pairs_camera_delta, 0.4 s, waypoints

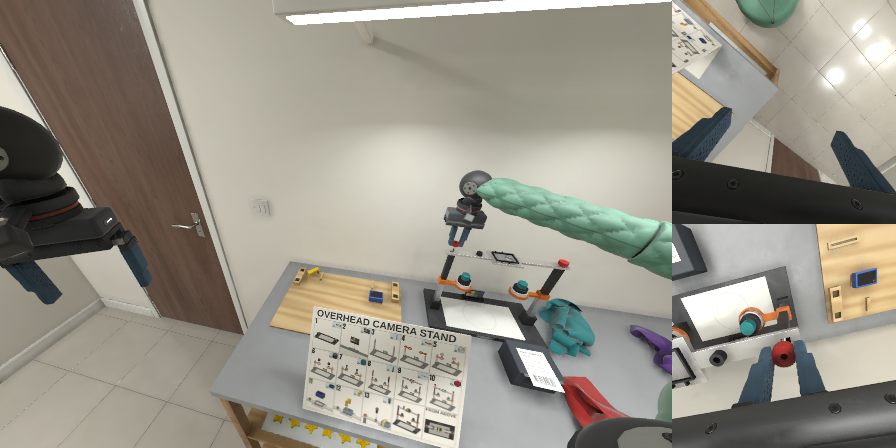R 418 63 781, -2 86 50, -97 -13 19, 23. L -371 96 351, 0 87 50, -96 14 -25, 110. Base. Camera 797, 0 -87 -50

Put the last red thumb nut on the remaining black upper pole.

R: position x=+2 y=+4 z=+3 rotation rx=+0.1 ry=+0.1 rz=-0.1 grip=-23 | L: position x=+0 y=+0 z=+0 rotation rx=+0.1 ry=+0.0 rz=+0.0 | base forward=+0 left=+0 turn_left=+0.0
